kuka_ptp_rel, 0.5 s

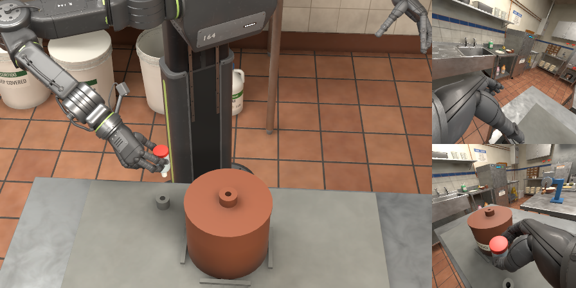R joints 89 106 -100 127 108 -27 31, 410 -321 184, 12 71 -69, 99 -17 0, 26, tips 13 18 105, 20 56 106, 5 56 105, -9 35 47, -18 35 43. L joints 93 80 -67 134 67 -66 115, 485 228 366, 45 -65 -61, -81 -59 3, 81, tips 13 10 103, 18 -89 104, 3 -89 105, -11 -90 102, -24 -88 86. Torso joints 770. Base. Camera 1298 -609 1140, -64 31 -70, 44 90 -1

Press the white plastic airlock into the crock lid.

R: PTP_REL {A1 1.72, A2 -18.93, A3 12.14, A4 -9.78, A5 -9.80, A6 -10.67, A7 19.83}
R: GRIP(11.2)
L: PTP_REL {A1 0.01, A2 0.06, A3 0.02, A4 0.04, A5 0.03, A6 0.01, A7 -0.01}
